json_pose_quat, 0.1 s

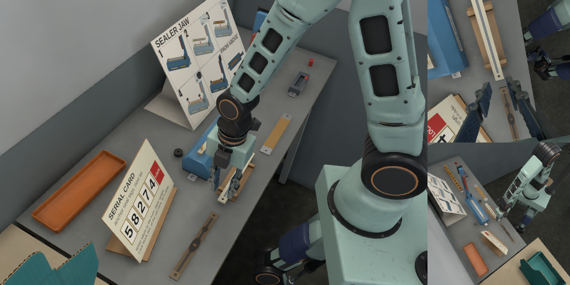R 313 -116 78, 0 0 -100, -92 40 0, 34. Base. Camera 359 462 841, -1 -69 -72, -99 -7 8
{"arm": {"position": [0.313, -0.116, 0.078], "rotation": [0.003, -0.546, 0.838, 0.000], "gripper": 0.034}, "base": [0.000, 0.000, 0.000]}

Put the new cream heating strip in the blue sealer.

{"arm": {"position": [0.295, -0.156, 0.074], "rotation": [-0.003, -0.549, 0.836, -0.001]}}
